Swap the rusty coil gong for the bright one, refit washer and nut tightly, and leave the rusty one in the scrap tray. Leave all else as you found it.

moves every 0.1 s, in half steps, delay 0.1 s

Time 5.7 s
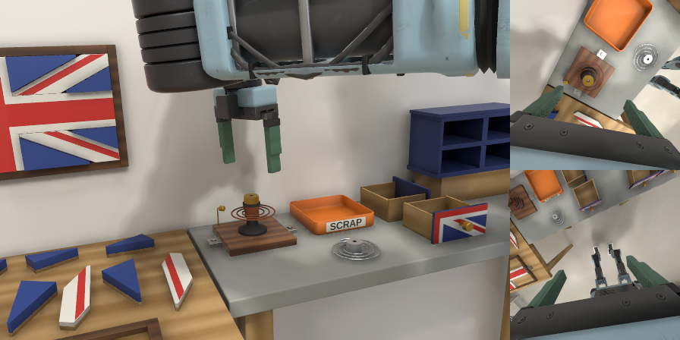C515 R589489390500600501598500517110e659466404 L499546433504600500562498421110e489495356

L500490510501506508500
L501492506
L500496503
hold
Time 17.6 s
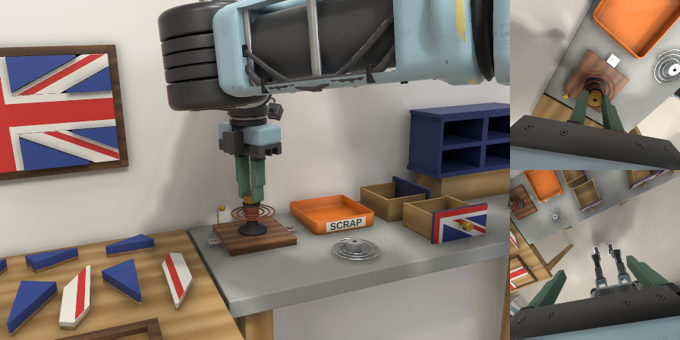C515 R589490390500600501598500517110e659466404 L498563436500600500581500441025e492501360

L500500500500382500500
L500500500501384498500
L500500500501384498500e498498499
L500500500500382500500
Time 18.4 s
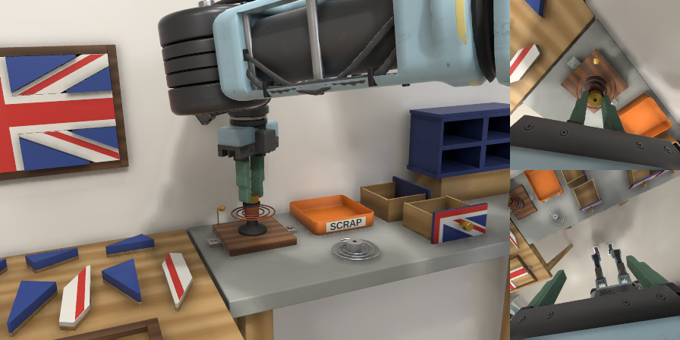C515 R589490390500600501598500517110e659466404 L498563436500600500541500591025e492502360

L500500500501384498500
L500500500500400500510
L500500500500480500509
L500500500501568498500e497494497
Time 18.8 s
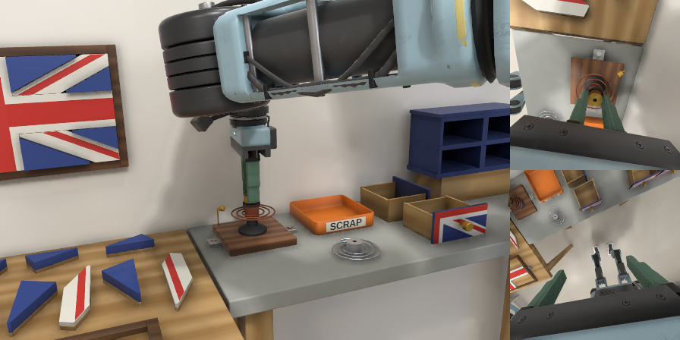C515 R589490390500600501598500517110e659466404 L498563436499600499469501595035e493503360

L500500500501610498500
L500498500502618501500
L500500500500618500500
L500500500500618500500e499494502
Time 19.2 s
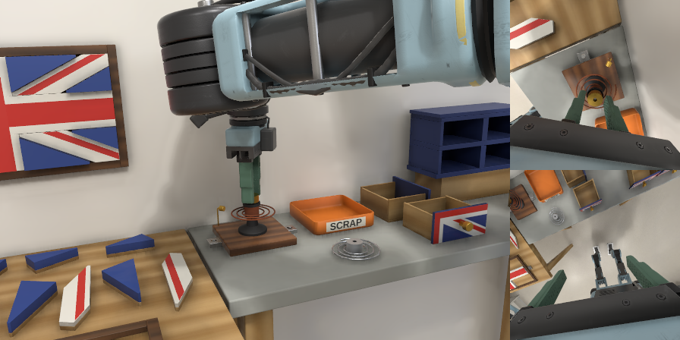C515 R589490390500600501598500517110e659466404 L498563436500600500546500589034e492503359

L500500500500618500500
L500500500500618500500
L500500500502616501500
L500500500500618503500e500494500
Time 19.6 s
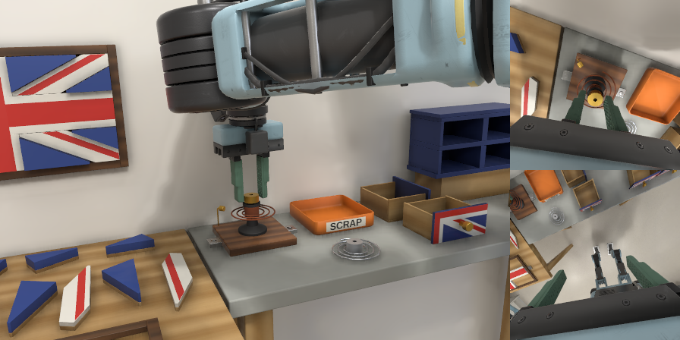C515 R589489390500600501598500517110e659466404 L498563436500600500598500520034e492502359

L500500500499618502500
L502500501500616500500
L500502500500616500500e498496499
L500500500500618500500
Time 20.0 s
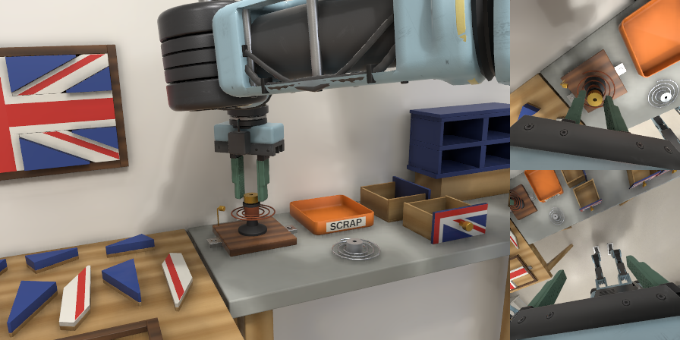C515 R589490390500600501598500517110e659466404 L498563436500600500578500437034e492501360

L500498500500618500500
L500500500500618500500
L500500500499618502500e501496498
L500500500502600501466
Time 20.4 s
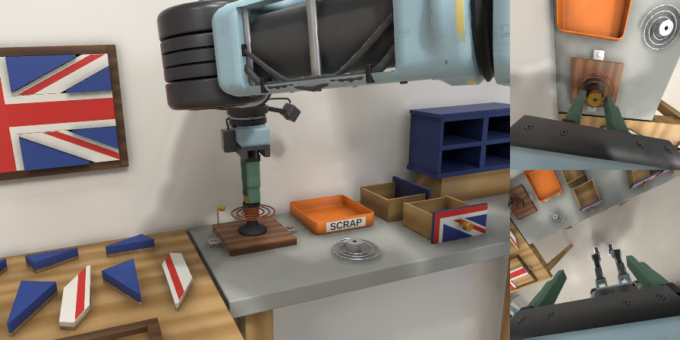C515 R589489390500600501598500517110e659466404 L498563436501600500500500400034e492501360

L500498500500518500500
L498500499500430500500
L500500500500390500500e500498500
L500500500500382500500
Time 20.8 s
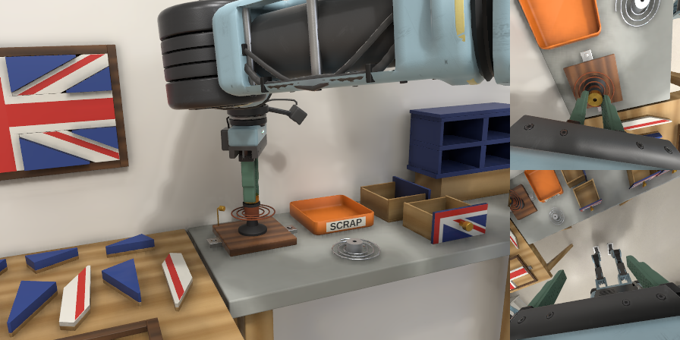C515 R589490390500600501598500517110e659466404 L498563436500600500506500400025e492501360

L500500500500382500500
L500500500500384500500e500500500
L500500500500382500500
L500500500500382500500
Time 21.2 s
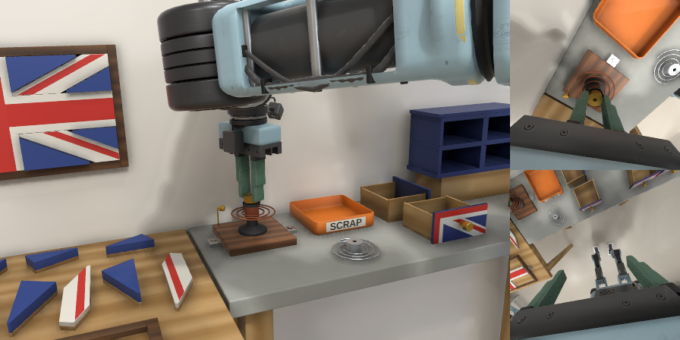C515 R589490390500600501598500517110e659466404 L498563436500600500581500441025e492501360

L500500500501382498500e498500499
L500500500501382498500
L500500500501382498500
L500500500500382497500e500500500
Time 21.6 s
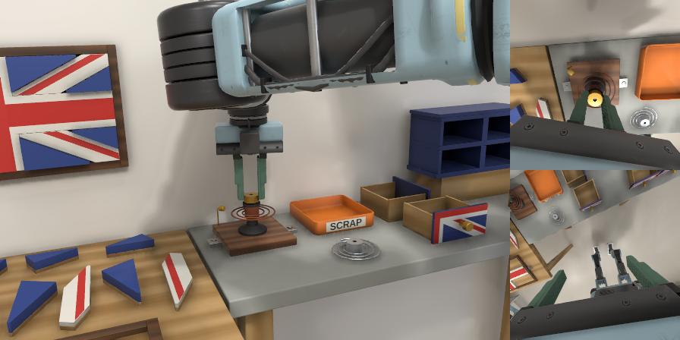C515 R589490390500600501598500517110e659466404 L498563436499600500597500526025e492502360

L500500500501384498500
L500500500501382498500
L500500500501382498500
L500500500501382498500e500498500
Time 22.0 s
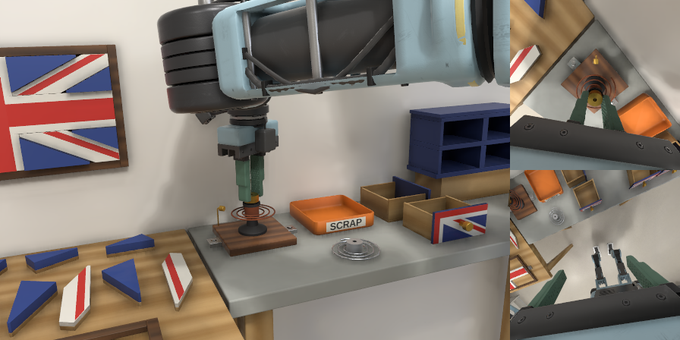C515 R589490390500600501598500517110e659466404 L498562436499600500541500591025e492503360

L500500500501382498500
L500500500501390498500
L500500500500432500500
L500500500500476500500
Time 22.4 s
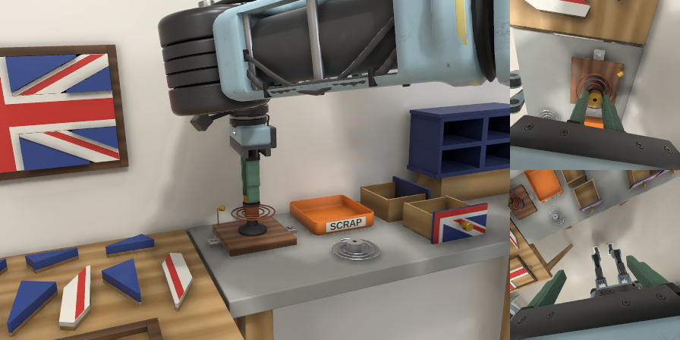C515 R589490390500600501598500517110e659466404 L498562436500600500461500592025e493503360

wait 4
L500502500
hold
hold
L500502500500550500510
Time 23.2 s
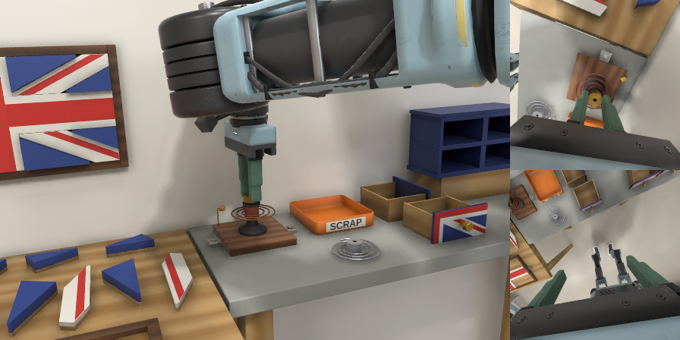C515 R589489390500600501598500517110e659466404 L498562436500600500457500590025e493503360

L500502500500600500509e498494499
L500502500500616500500
L500500500500616500500
L500500500500618500500
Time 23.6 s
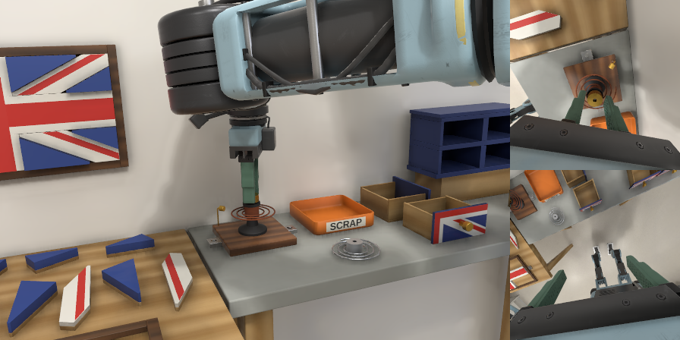C515 R589490390500600501598500517110e659466404 L498563436500600500535500594034e492502360

L500500500500618500500e498494499
L500500500500618500500
L500500500500618500500
L500500500500616500500
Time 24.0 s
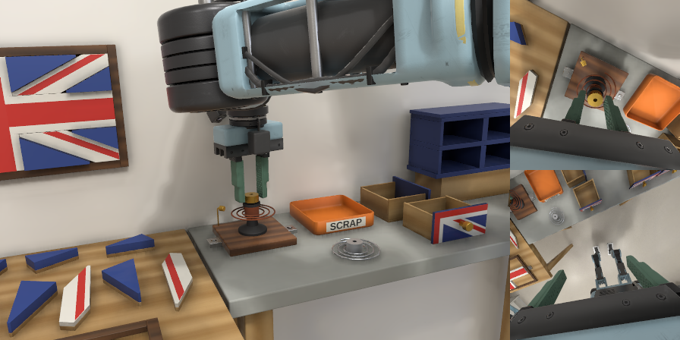C515 R589489390500600501598500517110e659466404 L498563436500600500595500531034e492502360

L500502500500618500500e500494500
L500500500500618500500
L500498500502618501500
L500500500502616501500
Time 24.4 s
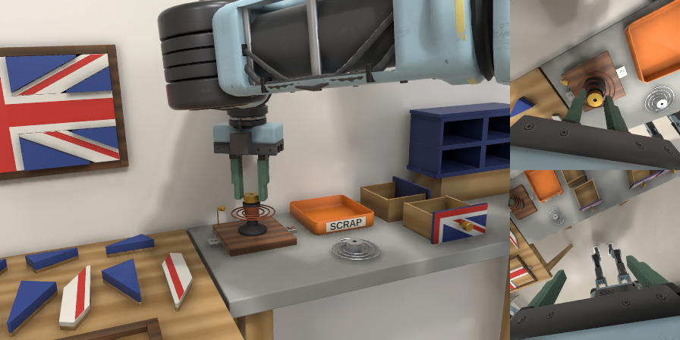C515 R589489390500600501598500517110e659466404 L498563436500600500584500446034e492502359

L500500500500618500500e500494503
L500502500499618502500
L502500501500618500500
L502500501500616500500
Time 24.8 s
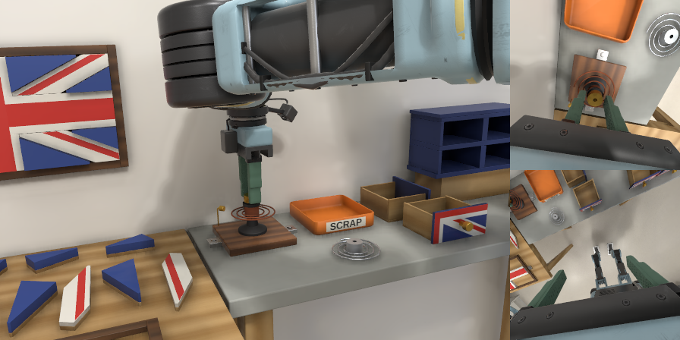C515 R589490390500600501598500517110e659466404 L498563436500600500511500401034e492501360

L500500500500600500466e500496500
L498500499500518500500
L498500499500430500500
L500500500500390500500
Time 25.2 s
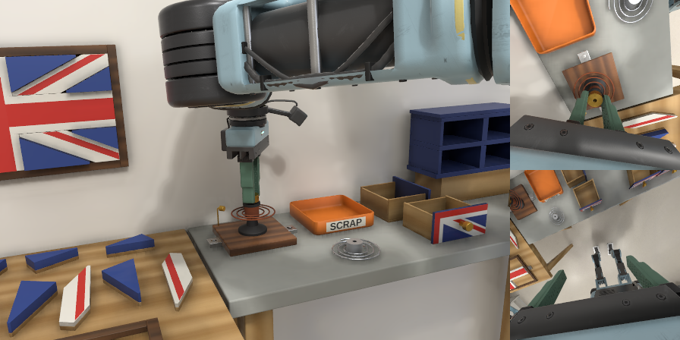C515 R589489390500600501598500517110e659466404 L498563436500600500495500400025e492501360

L500500500500384500500e500498500
L500500500500382500500
L500500500500382500500
L500500500500384500500e500500500
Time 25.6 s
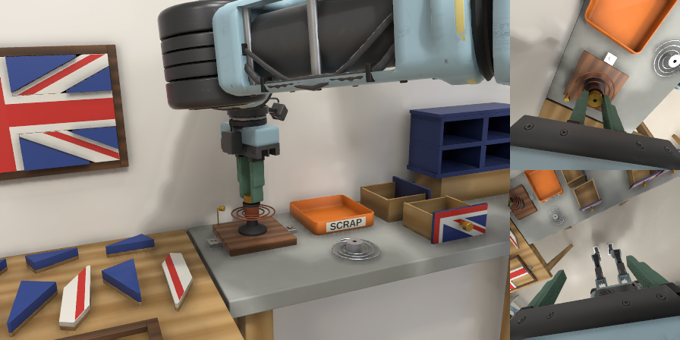C515 R589489390500600501598500517110e659466404 L498563436500600500574500433025e492502360

L500500500500382500500
L500500500500382500500
L500500500500382500500e500500500
L500500500500384500500
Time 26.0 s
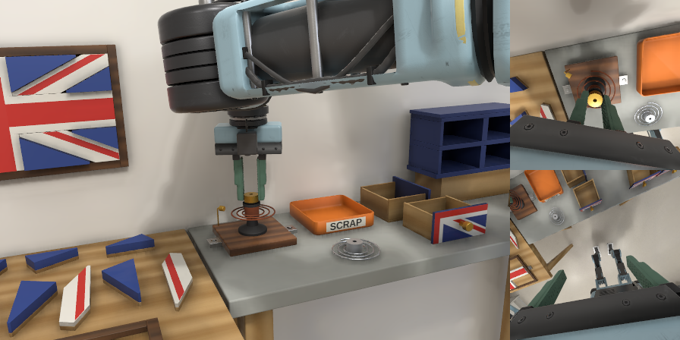C515 R589490390500600501598500517110e659466404 L498563436500600500599500515025e492502360

L500500500501384498500
L500500500501382498500e498500499
L500500500500382500500
L500500500500382500500
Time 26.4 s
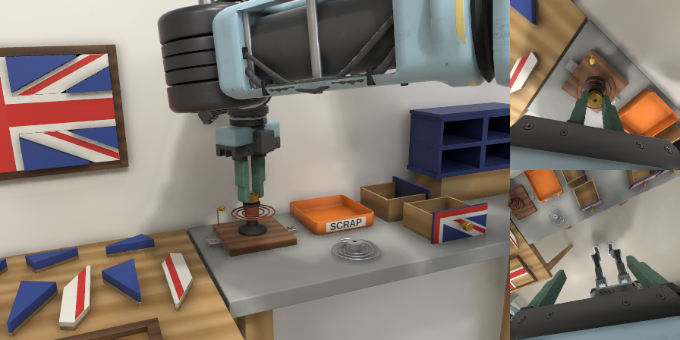C515 R589489390500600501598500517110e659466404 L498563436499600500551500586025e492502360

L500500500501382498500
L500500500501382498500e498498499
L500500500500400500510
L500500500500482500509
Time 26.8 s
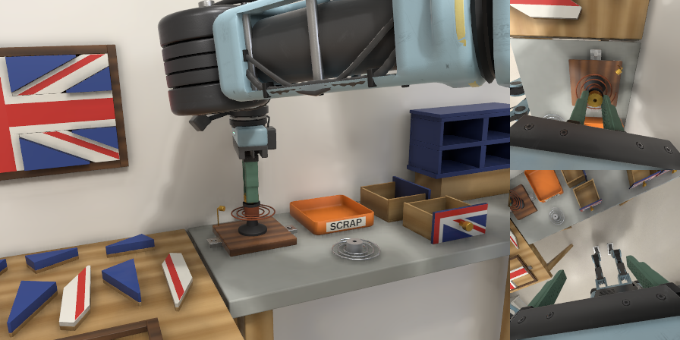C515 R589489390500600501598500517110e659466404 L498563436500600500470500595025e493502360

L500500500500568500500
L500500500500610500500
L500500500500618500500e498494499
L500500500500618500500
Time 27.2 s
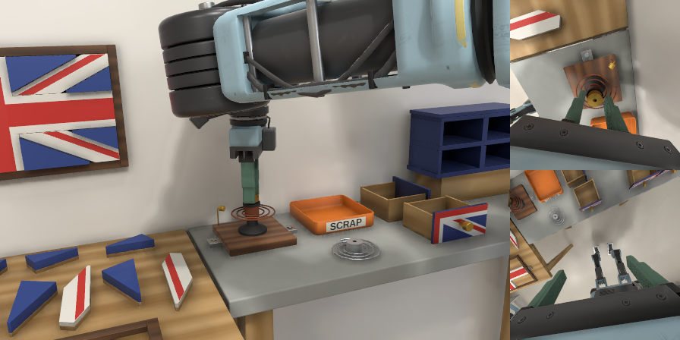C515 R589490390500600501598500517110e659466404 L498563436500600500536500593034e492502360

L500498500500616500500
L500500500500618500500
L500500500500618500500e498494499
L500500500500616500500
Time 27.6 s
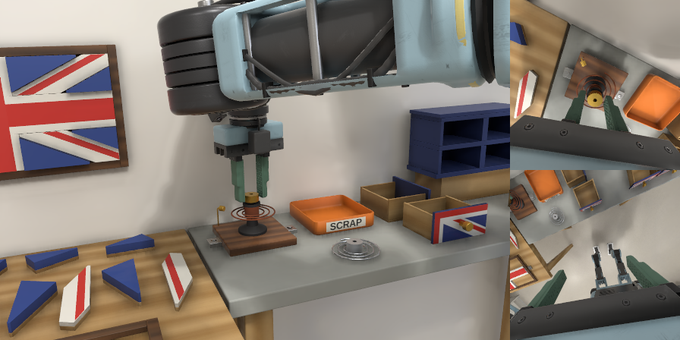C515 R589490390500600501598500517110e659466404 L498563436500600500595500531034e492502360

L500500500500616500500
L500500500500618500500
L500500500500618500500e500494500
L500500500500618500500
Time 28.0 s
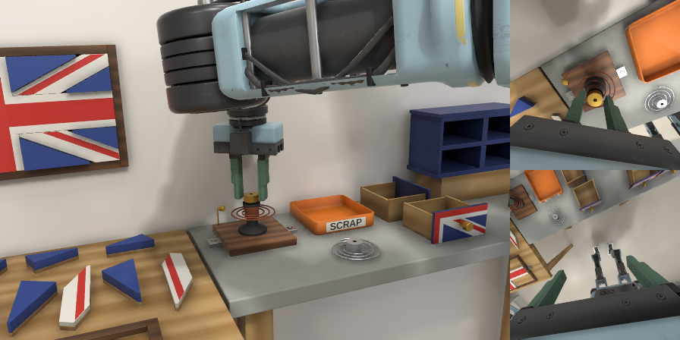C515 R589489390500600501598500517110e659466404 L498563436500600500584500446034e492502360

L500500500502618501500
L501502498500618500500
L500500500499618502500e502494501
L500498503502618501500
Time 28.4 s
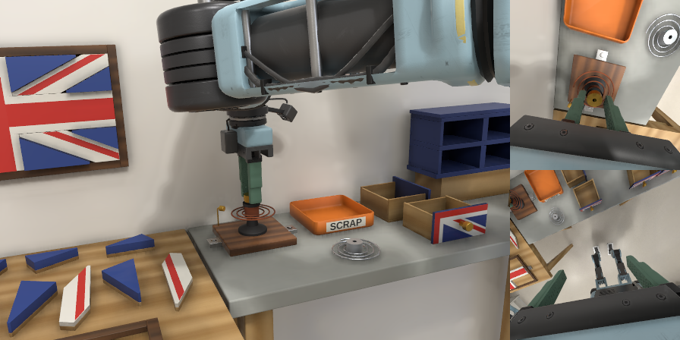C515 R589490390500600501598500517110e659466404 L498563436500600500511500401034e492501360

L502498501500600500466
L500502497500518500500
L500502500500432500500e500498500
L497500500500392500500
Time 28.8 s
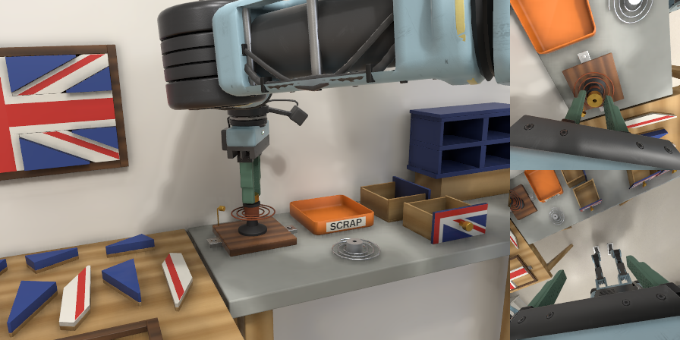C515 R589489390500600501598500517110e659466404 L498563436500600500495500400034e492501360

L500498500500384500500
L500500500500382500500e500500500
L500500500500382500500
L500500500500382500500
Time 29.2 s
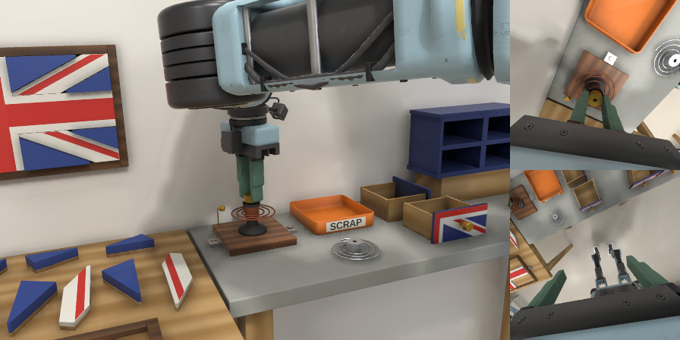C515 R589489390500600501598500517110e659466404 L498563436500600500574500433024e492501360

L500500500501382498500e499500502
L500500500501382498500
L500500500500382500500
L500500500500384500500
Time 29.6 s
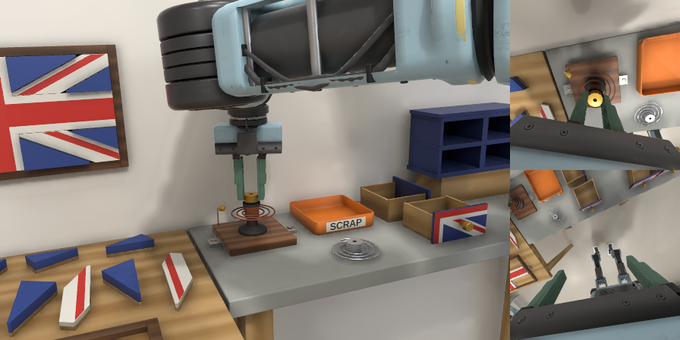C515 R589490390500600501598500517110e659466404 L498563436499600500599501515024e492502360

L500500500501382498500e498498499
L500500500501382498500
L500500500501382498500
L500500500501384498500e498500499
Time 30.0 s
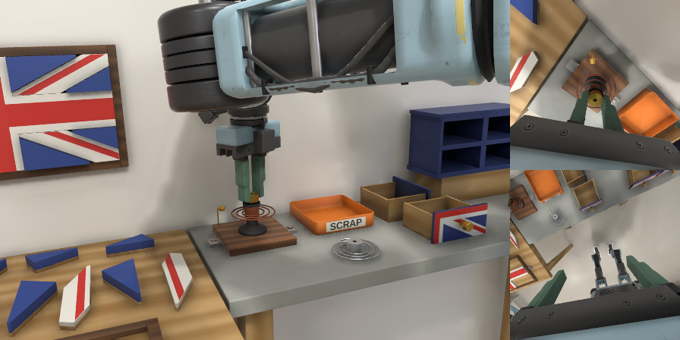C515 R589490390500600501598500517110e659466404 L498563436499600500551500586024e492502360

L500500500501382498500
L500500500501382498500
L500500500500390500500
L500500500500432500500
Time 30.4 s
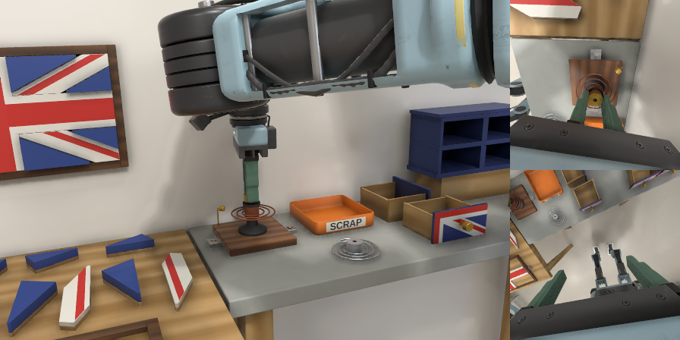C515 R589489390500600501598500517110e659466404 L498563436500600500467500594024e492503360

L500500500500476500500
hold
hold
L498500499500550500510e498494499
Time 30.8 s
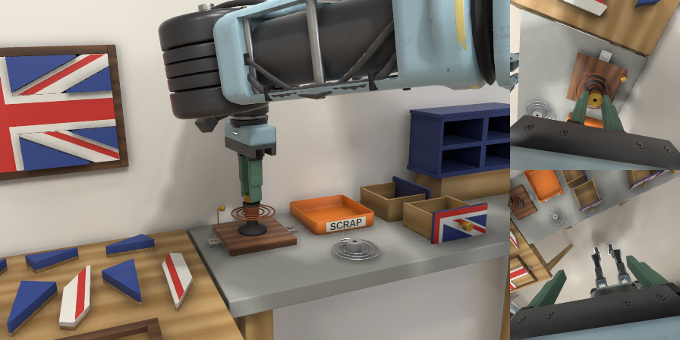C515 R589489390500600501598500517110e659466404 L498563436500600500457500590024e493503360

L500500500500600500500
L500500500500616500500
L500500500500616500500e498494499
L500500500500618500500
